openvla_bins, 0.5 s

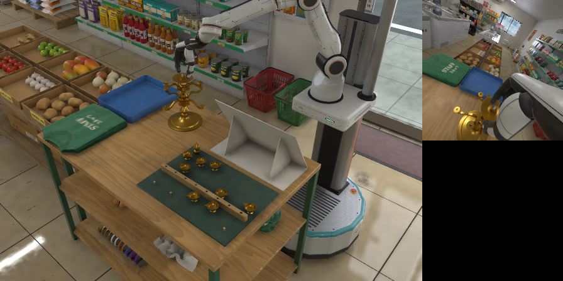R -130 -323 1919, -12 83 55, -64 -49 59, 29, tips 21 32 176, 22 102 178, 9 62 105, -14 57 94, -30 56 84. Base. Camera 2041, -1 -79 -61

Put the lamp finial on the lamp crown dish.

145 220 90 133 145 125 54 128 128 128 128 128 128 128 128 128 128 128 128 128 128 128 128 128 128
